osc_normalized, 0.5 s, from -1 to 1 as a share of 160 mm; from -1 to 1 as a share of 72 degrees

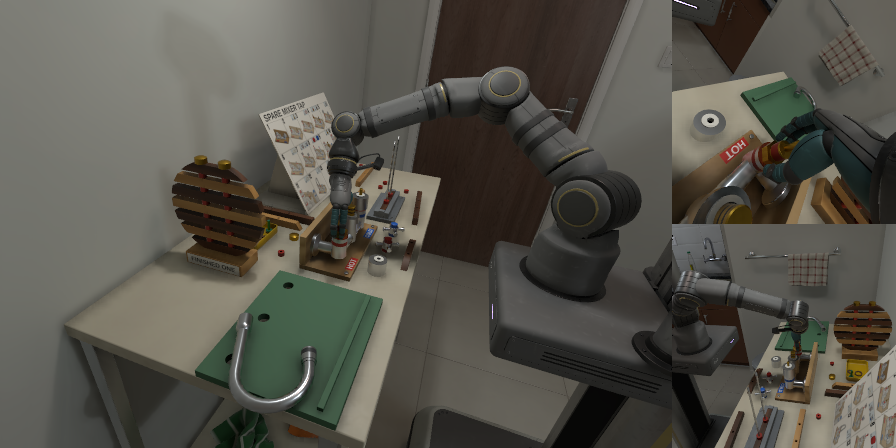R 506 34 97, 1 0 -100, -18 98 0, 35, tips 13 15 105, 20 63 106, 5 63 105. Base. Camera 303 693 493, 27 -83 -49, -94 -34 6

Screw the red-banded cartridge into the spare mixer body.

[0.001, 0.001, -0.002, -0.003, -0.001, 0.094, 0.14, 0.000, 0.000, 0.000, 0.000, 0.000, 0.000, 0.000, 0.000, 0.000, 0.000, 0.000, 0.000]
